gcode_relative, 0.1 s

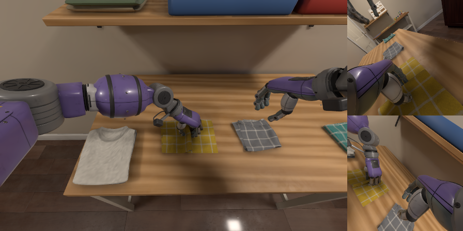R 423 -265 1003, 0 0 -100, 93 38 0, 30, tips 15 24 124, 21 69 125, 4 69 125, -12 70 122. L 461 -60 816, 0 0 -100, 6 100 0, 26, tips 15 -27 124, 21 -67 125, 4 -67 125, -12 -67 122. Base. Head 0 52. Camera 158 0 1316, 62 0 -78, 0 -100 0

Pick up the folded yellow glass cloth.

T1 G91 G1 X0.0 Y0.0 Z0.0 A0.0 B0.0 C0.0 S30.6
T2 G91 G1 X-0.1 Y0.5 Z-0.3 A0.0 B0.0 C0.0 S24.9
T2 M100 (thumb) -0.2 -1.4 -0.4
T2 M100 (ring) 0.0 1.3 0.0
